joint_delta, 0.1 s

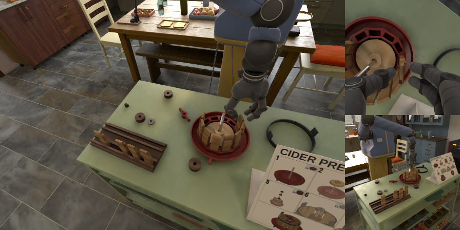R joints 111 13 -112 106 -65 16 63, 682 91 142, -2 6 -100, -50 86 6, 24, tips 0 -24 177, 15 22 178, -15 23 178. Torso joints 670. Camera 1145 64 652, -55 -34 -77, -43 90 -9

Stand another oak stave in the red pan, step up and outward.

R532512502500494535470511t500494500i500506500m500506500
